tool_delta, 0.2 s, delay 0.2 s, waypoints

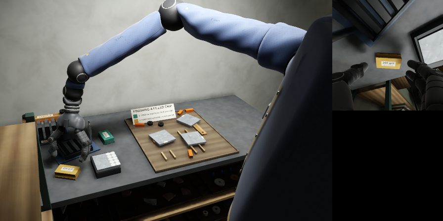R -365 722 946, -5 93 -37, 99 0 -14, 102, tips 0 -63 176, 15 61 178, -15 61 178. Camera 1654, 3 46 89, 100 -5 0

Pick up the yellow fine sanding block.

R500501507502500502501t500499500i500501500m500501500
